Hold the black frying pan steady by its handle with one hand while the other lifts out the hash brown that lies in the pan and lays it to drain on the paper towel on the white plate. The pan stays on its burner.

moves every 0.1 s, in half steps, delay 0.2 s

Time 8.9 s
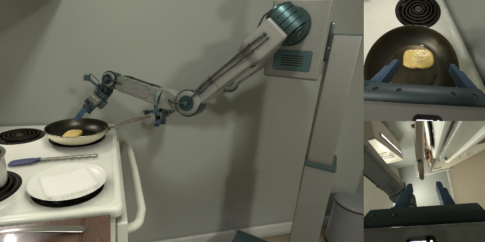C517 R475587539487503401514599501050e563545582 L394585531436577506509500600110e512554492

hold
L506496503
L506496503
L506496503
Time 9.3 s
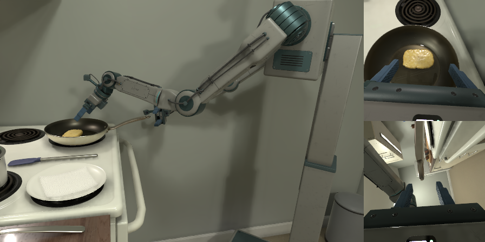C517 R475587539487503401514599501050e563545582 L394585531436577506509500600110e512554492

hold
hold
hold
hold
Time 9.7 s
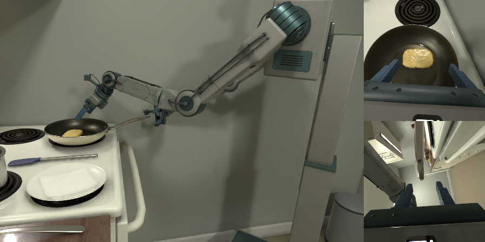C517 R475587539487503401514599501050e563545582 L395585532436577506509500600110e513554492

hold
hold
hold
hold
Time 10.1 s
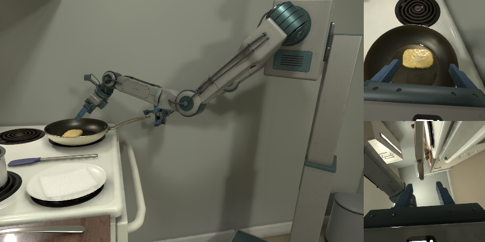C517 R475587539487503401514599501050e563546582 L395585532436577506509500600110e513554492

R487498504502510500500 L494506497500496502500
R466500508502522500500 L483518493500492502500
R440502516504536503500 L469534489500488500500
R425506524506544503486 L460546485500484500500
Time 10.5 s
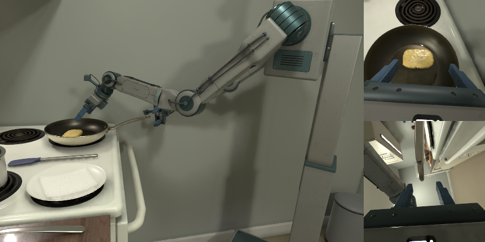C517 R472587540483503402513599501050e563545582 L393586531436576504507500600110e512553492

R427506526506544503500 L456556484500482500500
R441504524506536501460 L458560483500482500500
R464500518504524501460 L471556489
R486496510502512500461 L485550493
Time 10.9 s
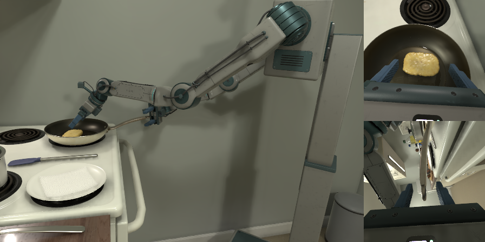C517 R460589544461506408512599501047e563545582 L386596529436577498498500600110e506545496

L496540497500496500500
L500528498500498500483
L502514498
hold
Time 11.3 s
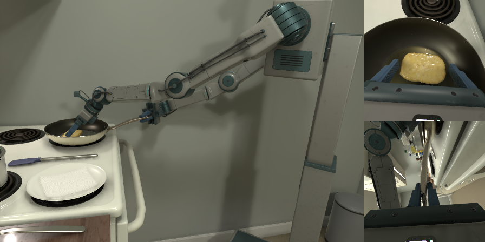C517 R457589545456507410513599501012e563546582 L383603528436577496495500600110e502539499

hold
hold
hold
L509494497500498500500
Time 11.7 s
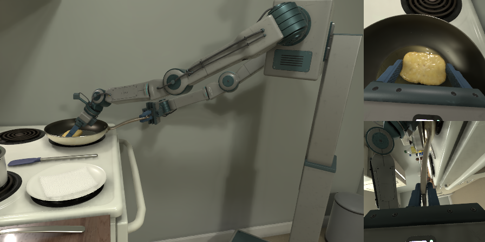C517 R457589545456507410513599501012e563546582 L382605528436577496495500600094e500536500

L517494495500488502500
L526494492500478502500
L538496490500464502500
L545494487500452500500
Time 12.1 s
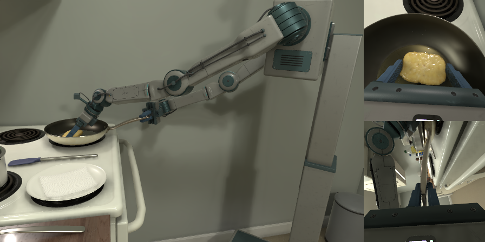C517 R457589545456507410513599501012e563546582 L384605527436576493489500599094e502539500

L551496486500446500500
L551494485500444500500
L547496486500450500500
L539494488500460500516
